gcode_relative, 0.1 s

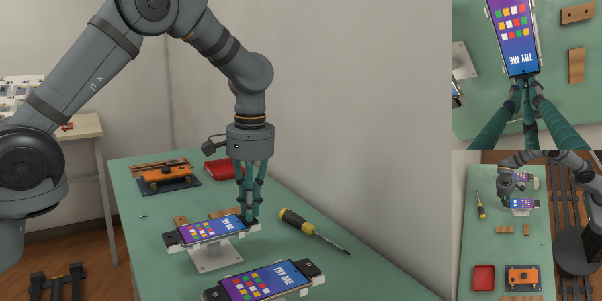R 590 -69 934, 0 0 -100, -44 90 0, 14. Base. Camera 241 -630 1307, 44 84 -33, 88 -47 -2

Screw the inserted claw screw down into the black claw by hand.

G91 G1 X-0.3 Y-0.1 Z-0.5 A0.2 B0.1 C12.7 S13.4
